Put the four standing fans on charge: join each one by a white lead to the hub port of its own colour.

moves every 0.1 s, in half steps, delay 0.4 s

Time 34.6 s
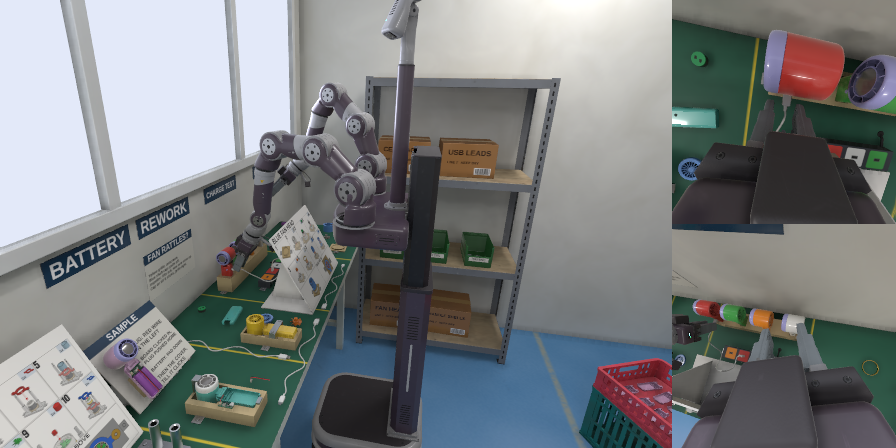C519 R432605658429570489485500599036e501503649 L413656579456589507515500599028e458538566

L482440395485440513500
L489432391483442513500
L497424390483444513500
L506418394486444515500
L518414399486444515500
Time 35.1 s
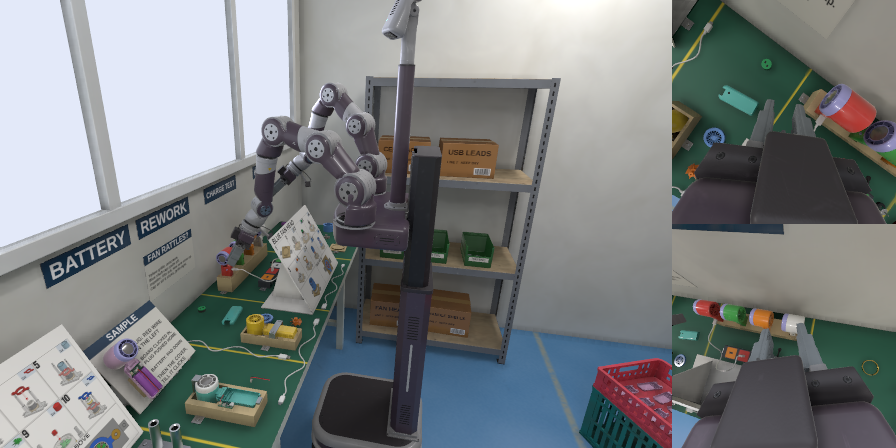C519 R432605658429570489485500599036e501503649 L410641556451584477465505593028e459527562

L533412405487444512500
L546412414491444511500
L560416426495444512500
L569424438499442511500
L559444458502450508500
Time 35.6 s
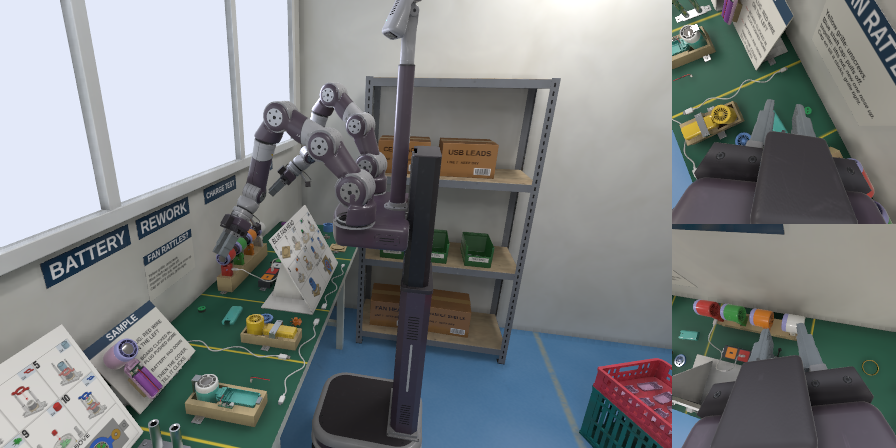C519 R432605658429570489485500599036e501503649 L413620530461574445423507564028e464515553

L541468477503462503500
L520486490502478501500
hold
hold
L504498499
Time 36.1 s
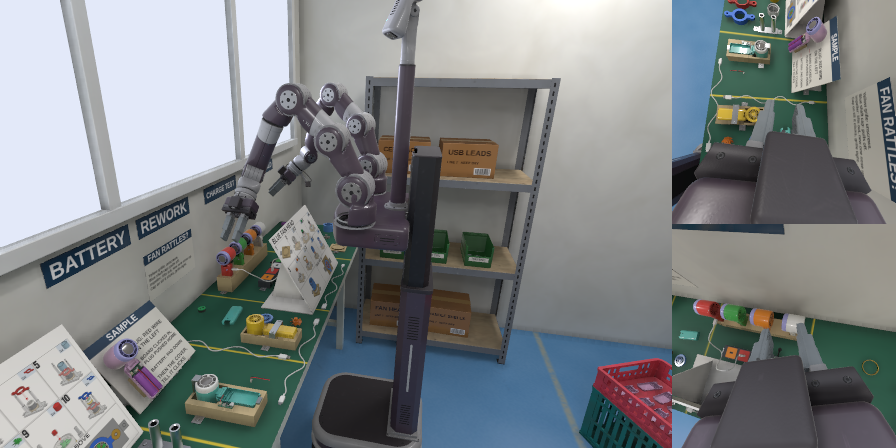C519 R432605658429570490485500599036e501503649 L428603516484572433403500524028e474504547

hold
B498494500
B494482500
B489469500
L508494512498500501500 B485457500
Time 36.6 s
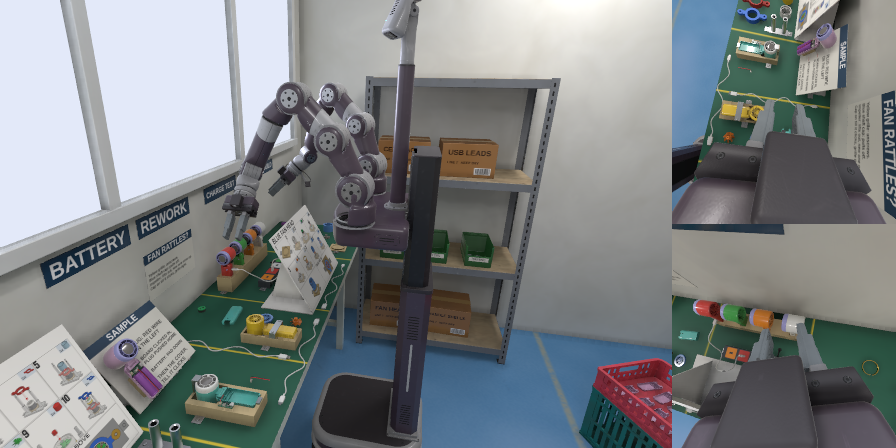C519 R432605658429570490485500599036e501503649 L428603516486572432402500521028e474504547

B482448500
B480443499
B480442499
L501500496 B481445500
B483450500
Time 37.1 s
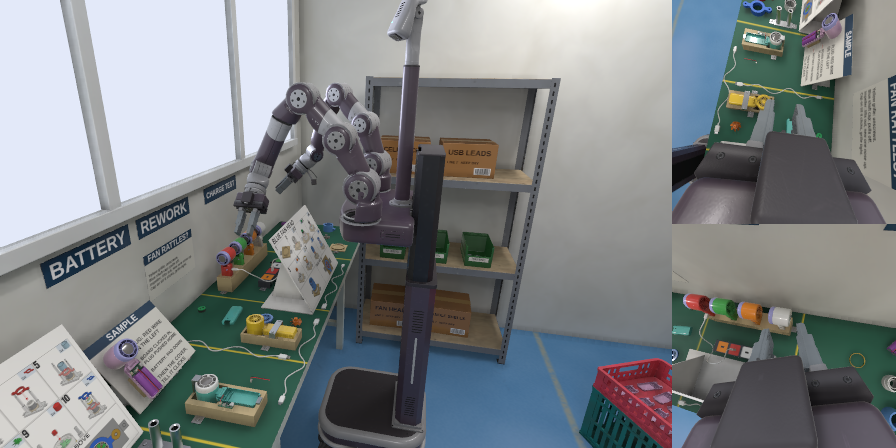C519 R442605674429570490485500599036e511503665 L438603532486572432402500521028e484504563

B486459500
B490471500
B494485500
hold
hold
